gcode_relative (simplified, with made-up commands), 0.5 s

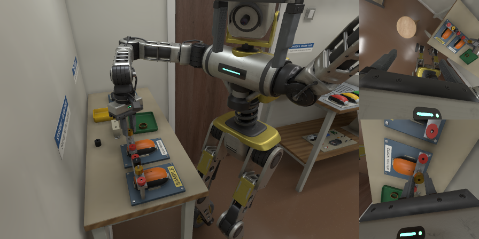R 429 -175 127, 0 1 -100, 98 18 0, 24. L 382 223 475, 0 0 -100, 0 -100 0, 110. Base. Camera 698 435 555, -55 -66 -51, -78 63 1

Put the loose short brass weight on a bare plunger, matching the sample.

T1 G91 G1 X-0.2 Y-0.1 Z-11.6 A0.0 B0.0 C0.0 S18.3
